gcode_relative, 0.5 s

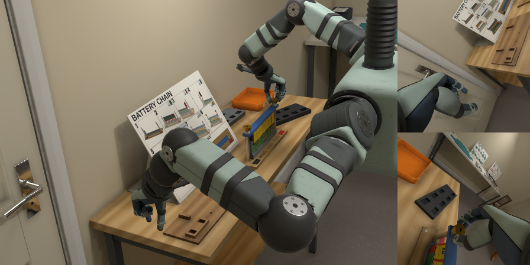R 478 -438 939, 0 0 -100, -49 -87 0, 20, tips 13 23 104, 20 55 105, 5 56 105, -9 36 46. L 413 419 993, 0 0 -100, -94 35 1, 16, tips 13 -19 105, 13 -60 105, 5 -36 62, -9 -34 55. Base. Camera -142 1116 1623, 47 -77 -43, -87 -49 -7

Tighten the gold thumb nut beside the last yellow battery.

T1 G91 G1 X0.4 Y0.2 Z0.2 A0.0 B-0.1 C-12.4 S5.3
T1 M100 (thumb) -0.9 -2.6 1.3
T1 M100 (index) 0.4 1.4 0.7
T1 M100 (middle) 0.5 1.9 1.2
T2 G91 G1 X-0.3 Y-0.5 Z0.3 A0.0 B0.0 C0.0 S16.6
